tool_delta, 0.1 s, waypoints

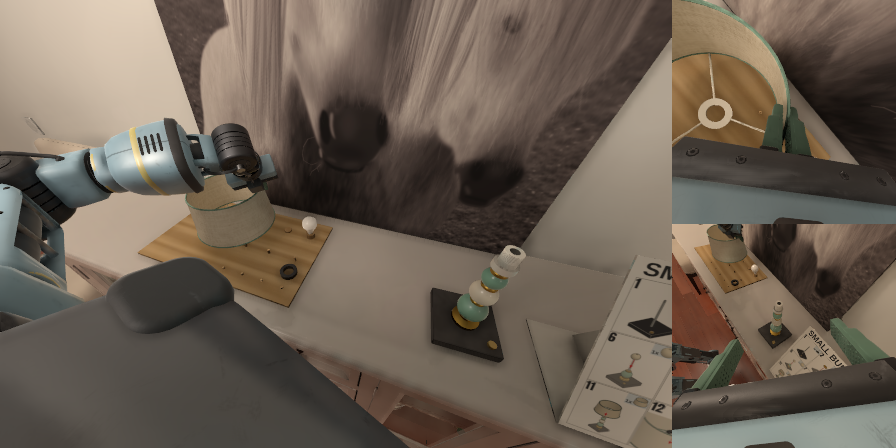R 414 37 21, -40 56 73, 71 -31 63, 110. L -210 338 556, -7 78 63, 94 -15 29, 5. Base. Head 35 41. Camera 504, 0 65 76, 100 0 0

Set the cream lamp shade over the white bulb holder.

R500500501500500500500 L499514475497499506495 B500500500 E496498
